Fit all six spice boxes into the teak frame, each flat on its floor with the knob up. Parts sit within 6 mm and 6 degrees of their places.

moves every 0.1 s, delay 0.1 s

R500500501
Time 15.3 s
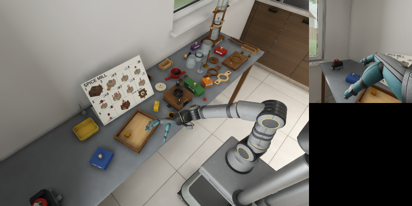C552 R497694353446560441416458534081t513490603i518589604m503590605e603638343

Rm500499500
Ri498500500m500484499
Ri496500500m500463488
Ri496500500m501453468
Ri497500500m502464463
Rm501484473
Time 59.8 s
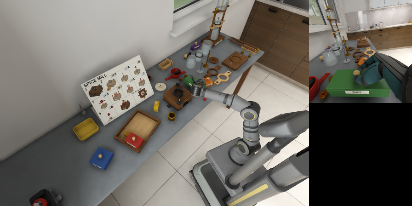C552 R569727477471562573593500536005t513526604i513552606m506537554e625701391

R494455462500477500500
R487460456501475500500
R480465452500474500500
R474470451500474500500
R470475451500473500500
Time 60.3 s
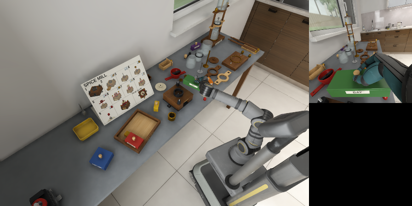C552 R563710460449562560576500565006t513526604i513552606m506538553e633696372

R467478451500473500500
R465481452500473500500
R462484453500473500500
R460486454500473500500
R459488455500473500500
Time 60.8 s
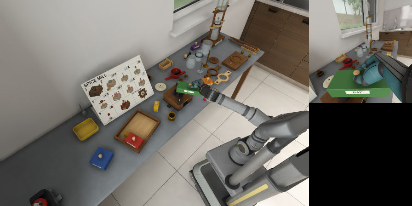C552 R549703441432562539549499587006t513526604i513552606m506538553e637696364

R458491456499473500500
R457493456499473500500
R455495457500473500500
R454497457500473500500
R453499459500473500500
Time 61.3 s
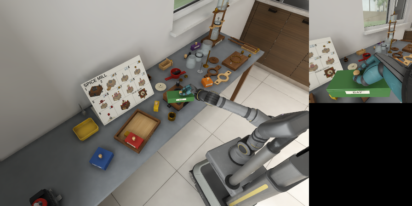C552 R532701424423562513516499599006t513526604i513552606m506538553e636696366

R452501460500473500500
R450504461499473501500
R450506462499473501500
R449509464499473500500
R448511465500473500500
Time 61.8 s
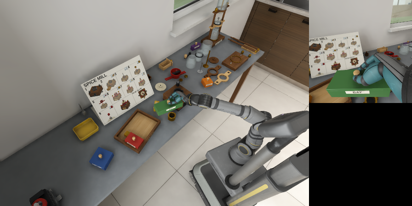C552 R513703408423562486481500598006t513526604i513552606m506538553e629696374

R447515468500473500500
R446520471500473501500e461518539
R447525476500473501500e457526545
R449529482499474501500e454533546
R457529490499477501500e458534539
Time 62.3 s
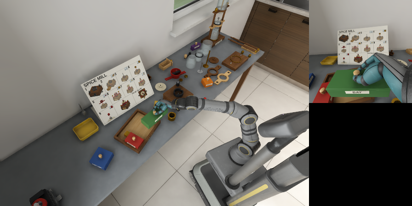C552 R494710397432563463451500587006t513526604i513552606m506538553e618701385

R466526496499481501500
R479518500
R489510501
hold
hold
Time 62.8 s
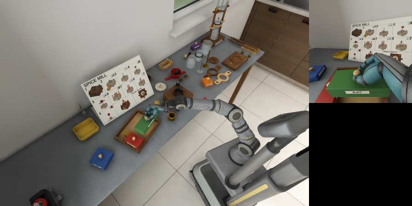C552 R484718394441562449435500576006t513526604i513552606m506538553e606711396

hold
hold
R500507501499499500500
R500514501499499501500t502508498i501491497
R500522501
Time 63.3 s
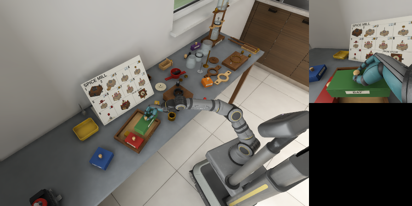C552 R483719394441562449435500576006t513526604i513552606m506538553e606712396

R501524501
R501524500
R501522501
R501515500
R501508501
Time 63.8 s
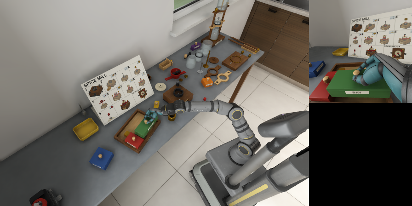C552 R483728394441561448434500575006t513526604i513551605m506538553e608711398

hold
hold
hold
hold
R501499499501500500500
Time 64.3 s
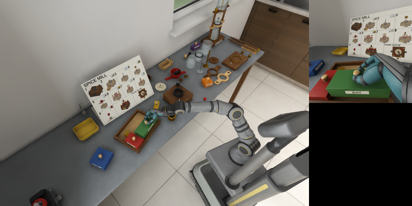C552 R483729395440561448434500575006t513526604i513551605m506538553e608711399

R500498497
hold
R500498497501500501500
R501500499
R501502499
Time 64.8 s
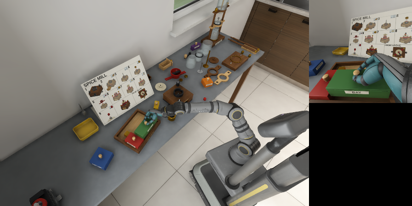C552 R483729394440562449434499575006t513526604i513551605m506538553e607711398

R501504500
R501505501
hold
R501502501
hold
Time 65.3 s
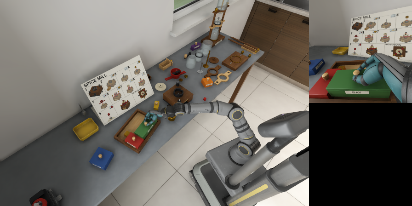C552 R483731393440562449434498575006t513526604i513551605m506538553e608711398

hold
hold
R502502499
R504506498500499500500
R504508498
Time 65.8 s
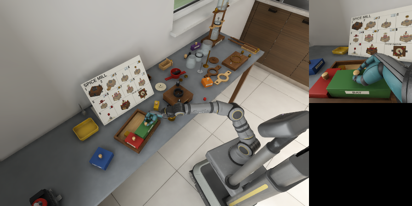C552 R483732393440562449434498575006t513526604i513551605m506538553e608711398

R504508498
R503508499
R502508500t501507498i501494498
Rt500502499i500498499
Rt500499500i500501500
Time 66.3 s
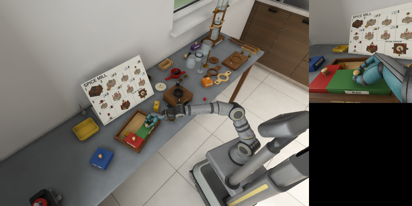C552 R484735393441562449434498575006t513526604i513552605m506538553e609710398

Rt500499500i500501500
Rt500498500i500501500
Rt500497500i500502500
Rt500495500i500505500m500500501
Rt500497500m500500503
Ri500503500m499500505
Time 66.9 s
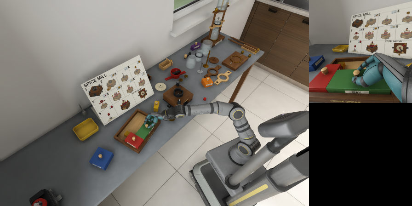C552 R484736393440562449434498575013t513521604i513556605m506538553e609710398

Rm499500505
Rm500500505
Rm500500502
Rm500500502
Rm500500502
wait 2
R503490501t500497500i500502500
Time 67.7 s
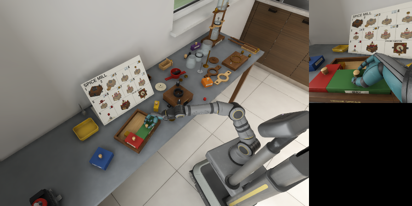C552 R484736393441562449434498575015t513521604i513559606m505537561e609710398

R506480502500501500500m500499501
R518475506500506500500t500498500
R531475511500512500500
R545478515500518500500
R555481519499523500500
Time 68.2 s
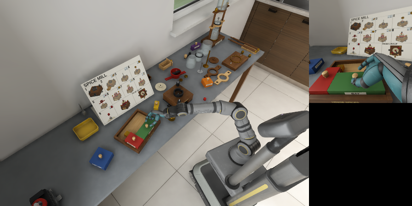C552 R487730394438562451437498578018t513518604i513560606m505536562e613707396

R561484523499525500500
R563488525500526500500
R563492528500526499500
R562493529500526499500
R562491531500527500500
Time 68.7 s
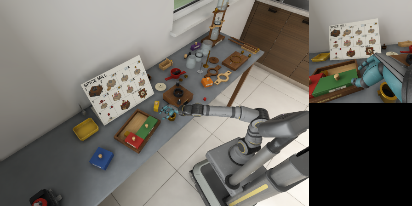C552 R511724403425562475467498594018t513518604i513560606m505536562e633696368

R563489532499527501500e533503459
R562491533499527501500e531504470
R561494534499526500500e529504479
R560496536500526500500e527504485
R559497537500526500500e524504490
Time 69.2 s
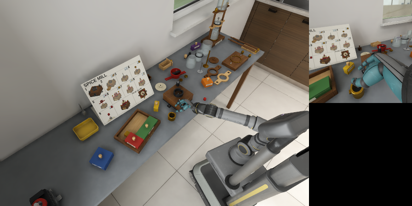C552 R534721416421561501500499600018t513518604i513560606m505536562e644697355

R557499539500527499500e519504492
R556500540500527499500
R555502541500527499500
R553503542500526500500
R552504543500526500500
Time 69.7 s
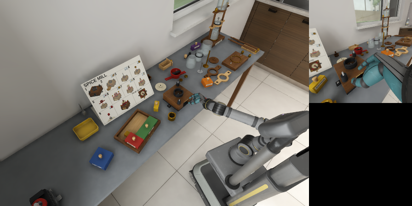C552 R553721429425561525531499595018t513518604i513560606m505536562e649698353

R550505545499526500500
R549506546499527500500
R548507547500527500500
R546508548500526500500
R545509550500526500500
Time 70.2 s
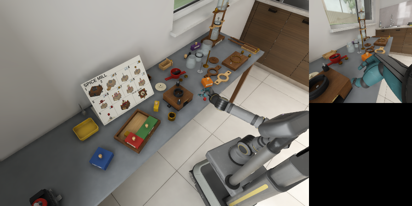C552 R575723448439561550564500577018t513518604i513560606m505536562e646698352

R543510551500526500500
R541511553500526500500
R539511554500526500500
R537510553500526500500
R531509547500522500500
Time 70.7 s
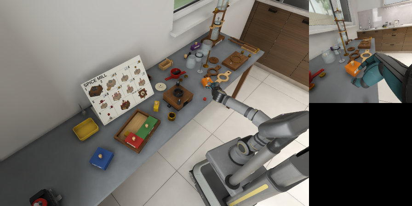C552 R591727468459561567585500552018t513518604i513560606m505536562e639696364

R524507537500518500500
R515505525
R508503515500507500500
hold
hold
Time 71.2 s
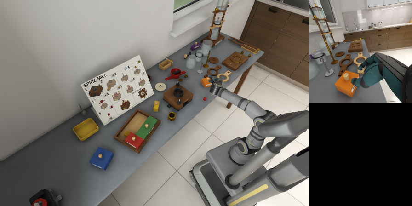C552 R599729480472562574594501535018t513518604i513560606m505536562e636696373

R501500502
hold
hold
hold
R497506508
R495511515
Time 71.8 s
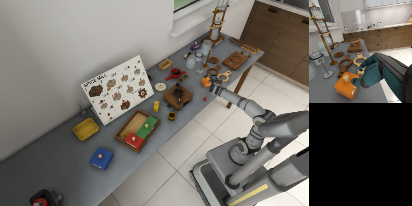C552 R599729481473562574594500534018t513518604i513560606m505536562e635696374

R492517523
R491519526t500502500i500498500
R491519525t500505499i500495499m500500499
R492516522501500499500t500502500i500498500m499500500
R495511515t500503499i500496499
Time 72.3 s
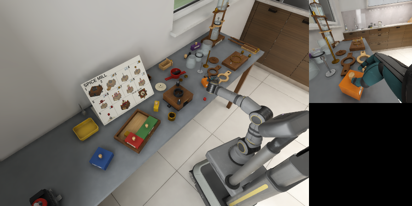C552 R596735489473562574594501534013t513521604i513558605m505536562e632697384

Rt500499500i500501500m500500501
hold
Rt500500501i500499501
Rt500503501i500497501
Ri500495500
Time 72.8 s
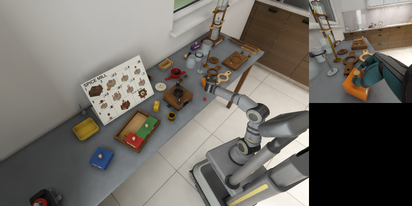C552 R595737491474561575594499534014t513521604i513558605m505536563e632698386

Rt500505500i500493500
Rt500505500i500493500
Rt500505500i500495500
Rt500504499i500495498m500500499
R500500501t501508497i502492496m500500498
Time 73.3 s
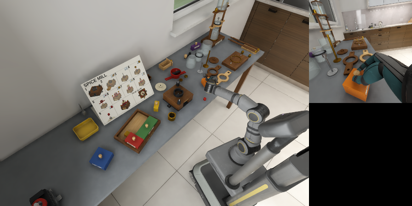C552 R595737491474561575594499534007t513525605i513552607m505536563e632698386

Rm500500497
Rt501510497i502491497
Ri501491498m500500497
Rt500509498
hold
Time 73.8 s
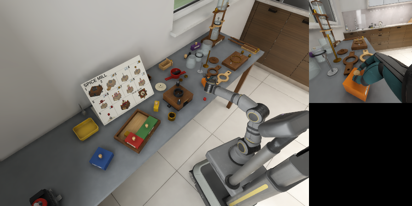C552 R595737492474561575594499534006t513525604i513551605m505536559e631698386

Rm500500497
hold
Rt501507498i501493498
Rt500502500i500498500m500500501
Rt500499500i500501500m500500502
Rt500499500i500501500
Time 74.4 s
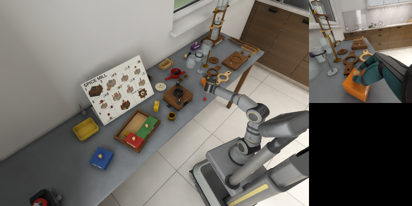C552 R595737492474561575594499534007t513524605i513552606m505536556e631698386

Rt500498500i500502500
Rt500498500i500502500
Rt500495500i500506500m500500501
Rt500497500m500500502
Rt500499500m500499503
hold
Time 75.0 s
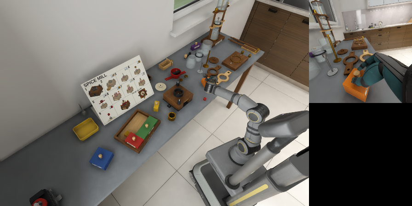C552 R595737492474561575594499534015t512520605i513558606m506536559e631698386

Rm500500502
hold
Rm500501501
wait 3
R501499501t500504499i499494499
Rt500506499i500492499
Rt500506500
Ri501494500
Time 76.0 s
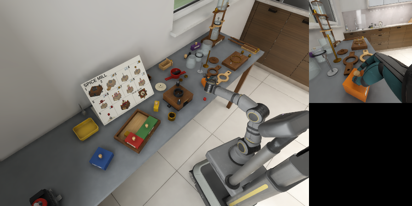C552 R595737492474561575594499534008t512524604i513553605m506537562e631698386

Rt501500500i500499500
Rt501504498i501495498m500500499
R500500500t501506498i501493498m500500497
Rt500508498i501492498
Rm500500497
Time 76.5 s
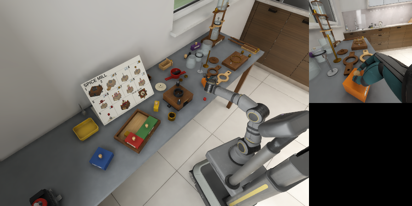C552 R595737492474561575594499534007t513525604i513551605m506537560e632698386

Rm500500497
Rt501507498
Rm500500497
hold
R500498501
R500488501m500501498
R500475500499500501500
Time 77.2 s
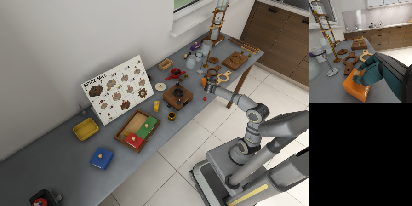C552 R595737492474561575594499534006t513525604i513551605m506537555e631698386

R500458499
R498444498499499501500
R494434496500498500500
R490431493500497500500
R489438491500496500500
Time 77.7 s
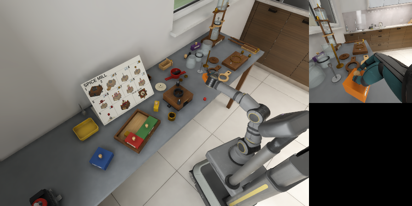C552 R594720491473562574594500534007t513525604i513551605m506538554e632698385

R490450491
R493468494
hold
hold
hold
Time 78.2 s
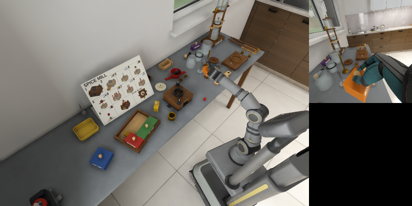C552 R591705488471562573593500537007t513525604i513551605m506538554e631698386

hold
hold
B501502503
B502507511
B504515524
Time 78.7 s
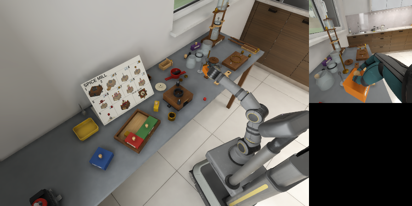C552 R590704488470562573593501538007t513525604i513551605m506538554e630698386

B507523538
B509531550
B511537560
B511542569
B512546576
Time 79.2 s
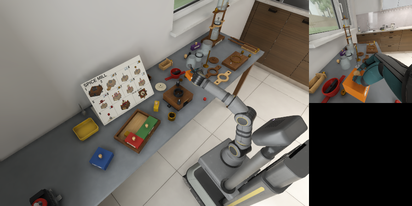C552 R555704475459562567585500552007t513525604i513551605m506538554e614698381

B512549580
B513550581
B513550581
B513548578
B512545573
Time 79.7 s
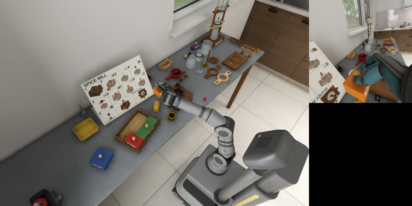C552 R500704438442562553567500574007t513525604i513551605m506538554e583698366

B511540565
B509534556
R501499501500499500500 B507527545
B506520533
B504512520
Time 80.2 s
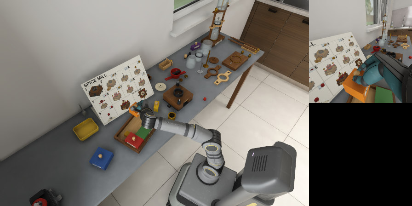C552 R467704401432562539550500587007t513525604i513551605m506538554e561698346

hold
hold
hold
hold
hold
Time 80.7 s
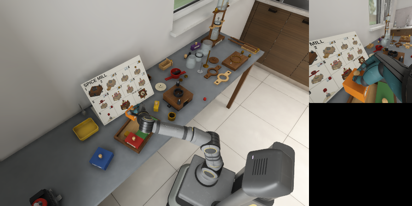C552 R465704399431562538548500588007t513525604i513551605m506538554e560698344

hold
R500507497500499500500
R499515493500498500500
R498526487501497500500
R498533484501496500500
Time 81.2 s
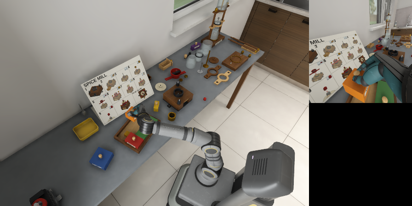C552 R465707397430562537547500588007t513525604i513551605m506538554e562697344

R498533483
R498529486500497500500
R499519490
hold
R500504498
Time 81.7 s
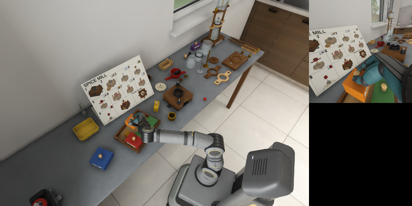C552 R464717392429561535544499590007t513525604i513551605m506538554e564697342

hold
hold
hold
R500510501501500500500
R500520500502500501500
R500529500
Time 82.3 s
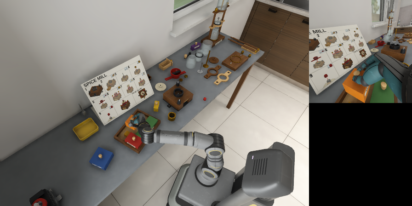C552 R464719392429561535544499590007t513525604i513551605m506538554e565697341

R501533500
R501532501
R501529501
R500520501
hold
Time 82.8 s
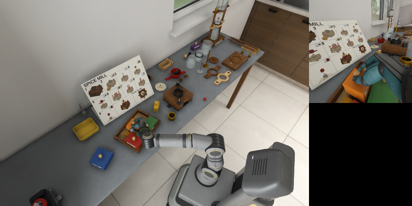C552 R464730392429560536544498590007t513525604i513551605m506538554e565697341

hold
hold
hold
R500500500
hold
